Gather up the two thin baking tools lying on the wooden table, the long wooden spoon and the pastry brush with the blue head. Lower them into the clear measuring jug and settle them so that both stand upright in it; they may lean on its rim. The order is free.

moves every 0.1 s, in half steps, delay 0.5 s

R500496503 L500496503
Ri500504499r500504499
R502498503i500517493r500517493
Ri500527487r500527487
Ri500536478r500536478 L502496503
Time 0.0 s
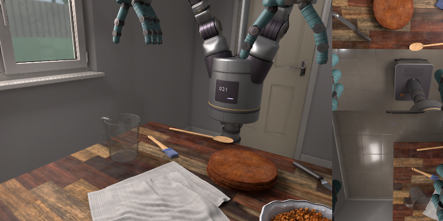C517 R466496524500600500581500442201t500381732i537616735m500616735r463616735e514384622 L597508444500600500419500559202t500620732i537383734m500383734r463383734e651380534

hold
Ri500518487r500518487
Ri500510492r500510492
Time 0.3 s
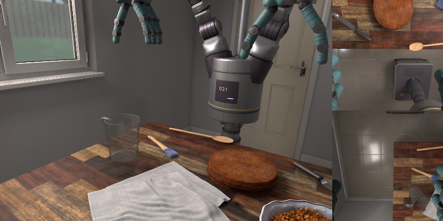C517 R466496524500600500581500442201t500381732i537619734m500616735r463619734e514384622 L596508444500600500419500559202t500620732i537383734m500383734r463383734e651380534

Ri500506495r500506495
Rt500501500
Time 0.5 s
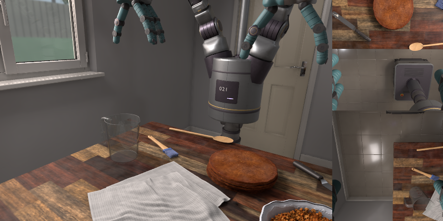C517 R466496524500600500581500442201t500381732i537638725m500616735r463638725e514384622 L596508444500600500419500559202t500620732i537383734m500383734r463383734e651380534

R502502499498498497500t500506500m500494500
R503510493493494490500t500511500m500489500
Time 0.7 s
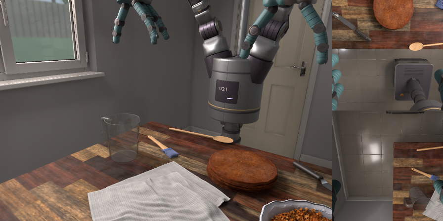C517 R466496524500600500581500442201t500380732i537656713m500616735r463656713e514384622 L597508444500600500419500559202t500620732i537383734m500383734r463383734e651380534

R501516492490492485500t500511500m500489500
R501516492489492484500t500510499m500489499
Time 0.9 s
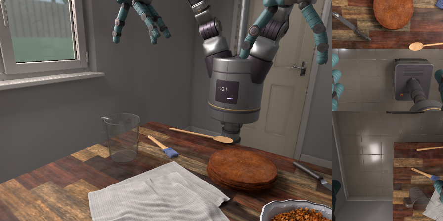C517 R466496524500600500581500442201t500380732i537662708m500616735r463662708e514384622 L597508444500600500419500559202t500620732i537383734m500383734r463383734e651380534

R506528481492486489500t500507500m500489500
R516550464494476495500t500506500m500489500
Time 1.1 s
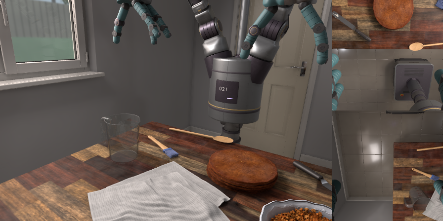C517 R466496524500600500581500442201t500381732i537664707m500616735r463664707e514384622 L597508444500600500419500559202t500620732i537383734m500383734r463383734e651380534

R526568450497468500500t500506500m500488500
R527574445498466501500t500507500m500489500
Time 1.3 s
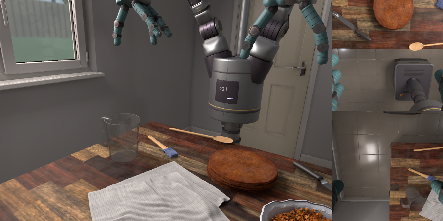C517 R467498522505600498583495445190t500389732i537664707m500607735r463664707e513385622 L597508444500600500419500559202t500620732i537383734m500383734r463383734e651380534

R527574445500466503500t500508500m500489500
R527574447498466501500t500508500m500488500
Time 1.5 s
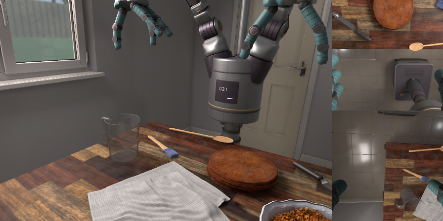C517 R467500521511599494584488448177t500395732i537664707m500600735r463664707e510387623 L597508444500600500419500559202t500620732i537383734m500383734r463383734e651380534

R527574445498466501500t500508499m500488500 L502496503
R525574446497466502500t500509499m500488500
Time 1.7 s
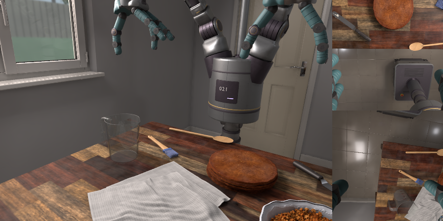C517 R469507516513599494589485458167t500398732i537664707m500593735r463664707e507390619 L597508444500600499419500559202t500620732i537383734m500383734r463383734e652380534

R527574445497464502500t500509500m500488500
R525574446497464502500t500509500m500488500
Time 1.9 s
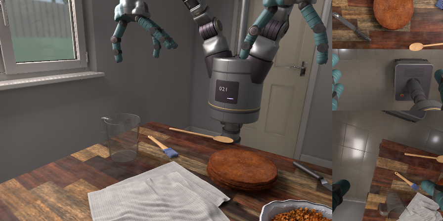C517 R472515510514599497594486470155t500402732i537664707m500586735r463664707e505395613 L596508444500600499419500559202t500620732i537383734m500383734r463383734e651380534

R527576445497466502500t500510500m500488500
R528574446497466502500t500511500m500488500
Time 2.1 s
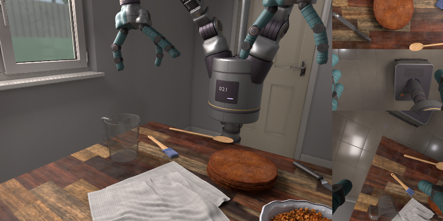C517 R475524504515599499597485483143t500407733i537664707m500579735r463664707e503402606 L597508444500600499419500559202t500620732i537383734m500383734r463383734e651380534

R527574447497466502500t500511500m500488500
R523576450495468503500t500510500m500488495
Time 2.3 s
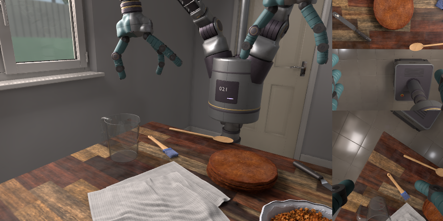C517 R478532498515599501599485496130t500412732i537664707m500571735r463664707e502408599 L597508444500600499419500559202t500620732i537383734m500383734r463383734e652380534

R522580455494472502500t500510500m500488487
R518580463496474501500t500511500m500489482
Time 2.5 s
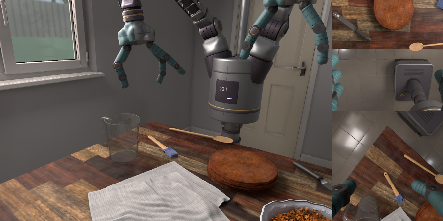C517 R480541492515599503598485510118t500417732i537664707m500564735r463664707e502416592 L597508444500600499419500559202t500620732i537383734m500383734r463383734e652380534

R512580475497478502500t500512500m500489482
R507578485495484503500t500512500m500489489
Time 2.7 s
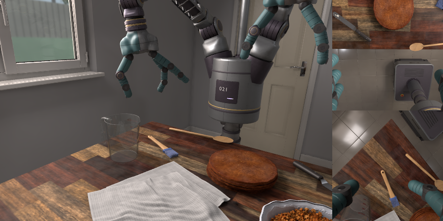C517 R483549486514599505596485523104t500424732i537664707m500556735r463664707e502424585 L597508444500600499419500559202t500620732i537383734m500383734r463383734e652380534

R504566495495490503500t500512498m500497495
R500548500497494502500t500512490m500498498
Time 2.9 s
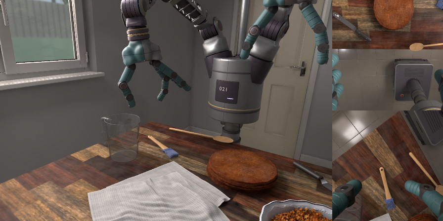C517 R486558480514599507593485535090t500429732i537664707m500548731r463664707e504433578 L597508444500600499419500559202t500620732i537383734m500383734r463383734e652380534

R500526503t500512484m500497499
R498508504t500511481m500497500
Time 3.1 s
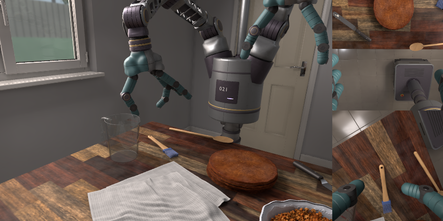C517 R488567476514599508589484544075t500436732i537664707m500539719r463664707e505441573 L597508444500600499419500559202t500620732i537383734m500383734r463383734e652380534

Rt500511484
Rt500509491
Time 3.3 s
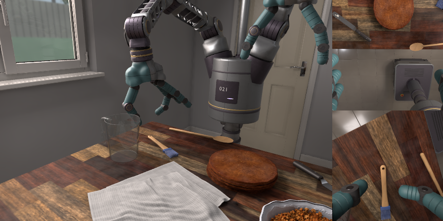C517 R488576475513599508586485549062t500443732i537664707m500533711r463664707e506448570 L597508443500600499419500559202t500620732i537383734m500383734r463383734e652380534

Rt500502502i500499501m500496498r500499501
Rt500501505i500493506m500487495r500493506
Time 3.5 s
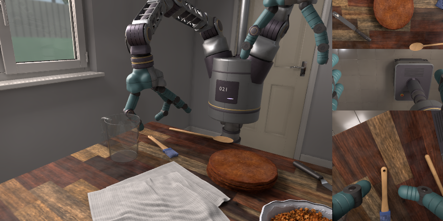C517 R488581475512599508585485551053t500451727i537664707m500533710r463664707e506452568 L597508444500600500419500559202t500620732i537383734m500383734r463383734e652380534

Rt500497500i500501500m500501500r500501500
R499494506t500500497m500504502
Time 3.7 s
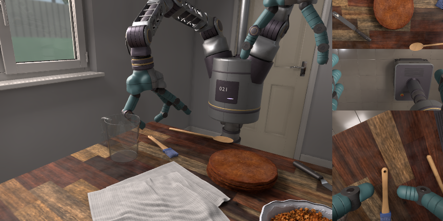C517 R488582475512599508585486550042t500460714i537664707m500531710r463664707e506452568 L597508444500600500419500559202t500620732i537383734m500383734r463383734e652380534

R500492507t500504497
Rt500504499i500501499r500501499
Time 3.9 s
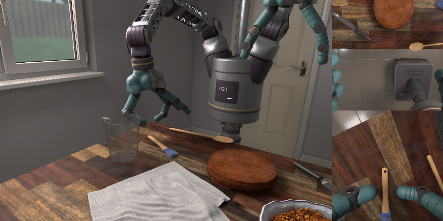C517 R488581475512599507585486550036t500465708i537664707m500530711r463664707e506452568 L597508444500600500419500559202t500620732i537383734m500383734r463383734e652380534

hold
hold
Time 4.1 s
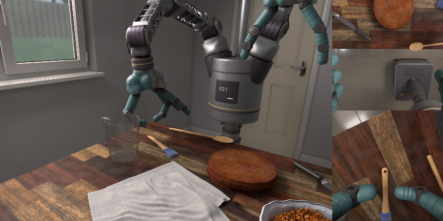C517 R488581475512599507585486550030t500464711i537661710m500523708r463661710e506452569 L597508444500600500419500559202t500620732i537383734m500383734r463383734e652380534

R500516500m500501500
R500536500499498498500
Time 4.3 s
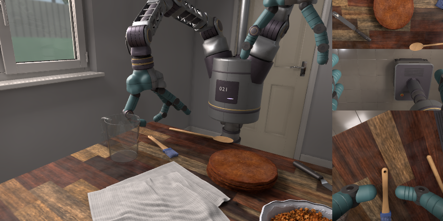C517 R488581475512599507585486550036t500464709i537664707m500528710r463664707e505451569 L597508444500600500419500559202t500620732i537383734m500383734r463383734e652380534

R501554502
R500556500
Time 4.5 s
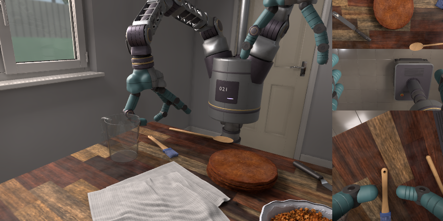C517 R488581475512599507585486550034t500467708i537664707m500529710r463664707e505451569 L597508444500600500419500559202t500620732i537383734m500383734r463383734e652380534

R500550500
R501542502
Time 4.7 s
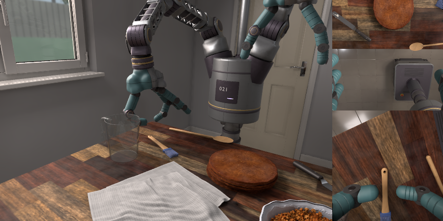C517 R488581475512599507585486550033t500468708i537664707m500529710r463664707e505451569 L597508444500600500419500559202t500620732i537383734m500383734r463383734e652380534

R502528503
R501516504
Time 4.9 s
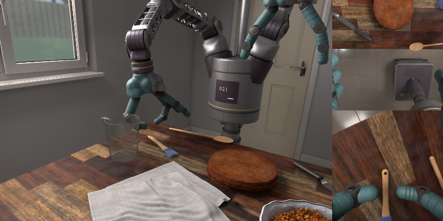C517 R488586475513599507585485551034t500468708i537664707m500530710r463664707e505454568 L597508444500600500419500559202t500620732i537383734m500383734r463383734e652380534

R501506504
Rt500499501
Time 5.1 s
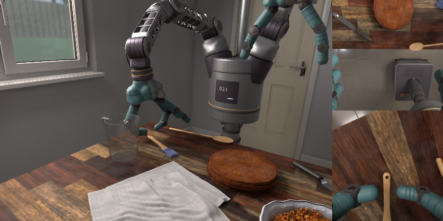C517 R488593474513599508585485551034t500468708i537664707m500530710r463664707e506459567 L597508443500600500419500559202t500620732i537383734m500383734r463383734e652380534

Rt500498501
Rt500498502
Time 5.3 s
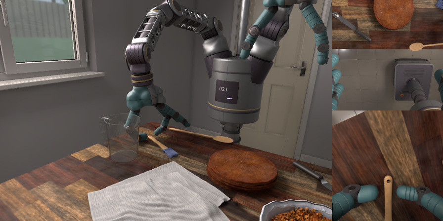C517 R488598474513599508585485551034t500468708i537664707m500530710r463664707e506463566 L597508444500600500419500559202t500620732i537383734m500383734r463383734e652380534

Rt500500502m500497500
R503498505t500503502m500495500
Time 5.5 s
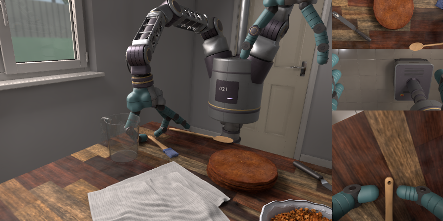C517 R488598474512599507585486551033t500469707i537664707m500530710r463664707e506464566 L597508444500600500419500559202t500620732i537383734m500383734r463383734e652380534

R503496505502500499500
Rt500503501m500495500
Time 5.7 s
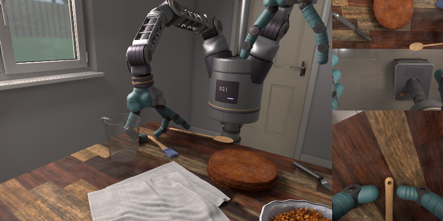C517 R488599474512599506585487551033t500469707i537664707m500530710r463664707e506463566 L597508444500600500419500559202t500620732i537383734m500383734r463383734e652380534

Rt500503500m500495500
Rt500503500m500495500
Rt500503500m500495500
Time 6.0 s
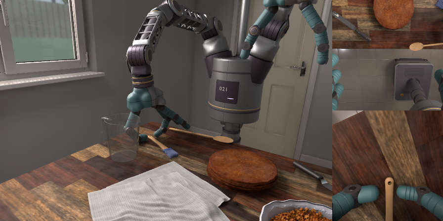C517 R488599474512599506585487551032t500469706i537664707m500530710r463664707e506463566 L597508444500600500419500559202t500620732i537383734m500383734r463383734e651380534

Rt500503500m500495500
Rt500503500m500495500
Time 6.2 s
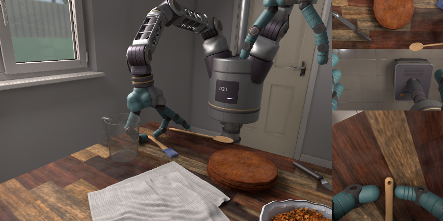C517 R488598474512599507585487551026t500471707i537664707m500526710r463664707e506463566 L597508444500600500419500559202t500620732i537383734m500383734r463383734e651380534

Rt500504500m500495500
Rt500504500m500495500
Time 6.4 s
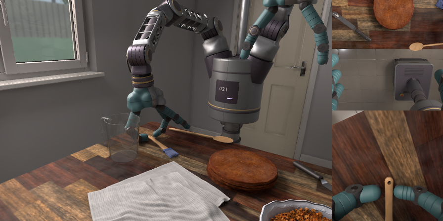C517 R488598474512599507585486551022t500472708i537664707m500523710r463664707e506463566 L597508444500600500419500559202t500620732i537383734m500383734r463383734e652380534

R500496503t500504500m500495500
Rt500501499i500499501m500497498r500499501
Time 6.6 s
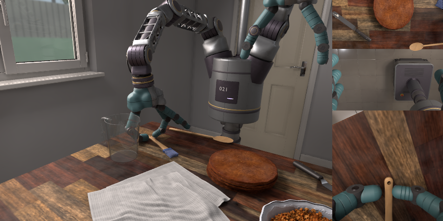C517 R488598474512599507585486551017t500474707i537664707m500520710r463664707e506463566 L597508444500600500419500559202t500620732i537383734m500383734r463383734e652380534

Rt500503498i500492507m500492495r500492507
Rt500506496i500490508m500488492r500490508
